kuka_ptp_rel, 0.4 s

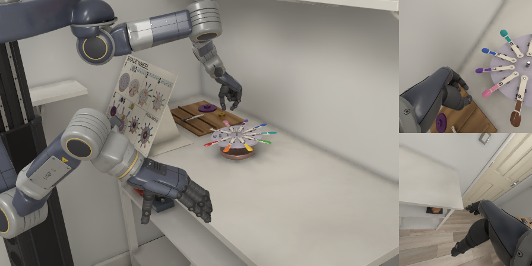R joints 2 42 -9 87 31 -92 -19, 568 -68 1009, 1 13 -99, 77 63 9, 96, tips 15 -12 123, 21 106 124, 4 106 125, -13 107 122, -28 104 102. L joints 41 96 119 86 113 51 87, 196 672 908, -20 -5 -98, -62 -77 16, 6, tips 15 -32 124, 16 -62 125, 6 -43 74, -10 -40 66, -21 -39 60. Torso joints 617. Base. Camera 1067 -600 1496, -57 71 -41, 80 60 -7

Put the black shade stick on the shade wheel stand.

L: PTP_REL {A1 5.09, A2 -1.55, A3 -0.98, A4 -4.94, A5 -1.54, A6 8.95, A7 -14.38}
L: GRIP(5.9)
